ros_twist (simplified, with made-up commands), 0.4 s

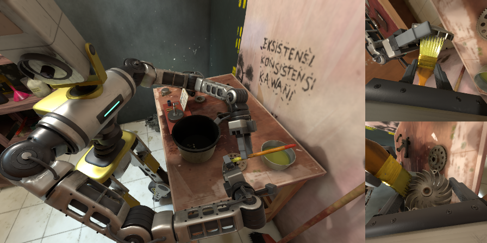R 499 52 897, -27 79 -55, 50 -38 -78, 106. L 537 88 974, 33 -69 -64, 42 72 -56, 40. Base. Camera 479 -292 1474, -30 66 -69, 94 33 -9

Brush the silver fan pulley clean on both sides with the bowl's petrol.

right_twist: {linear: {x: 0.000, y: 0.000, z: 0.000}, angular: {x: 0.00, y: 0.00, z: 0.00}}
right_gripper: {position: 0.096}
left_twist: {linear: {x: -0.023, y: -0.037, z: 0.030}, angular: {x: 0.00, y: 0.00, z: 0.00}}
left_gripper: {position: 0.030}
cmd_vel: {linear: {x: 0.000, y: 0.000}, angular: {z: 0.000}}
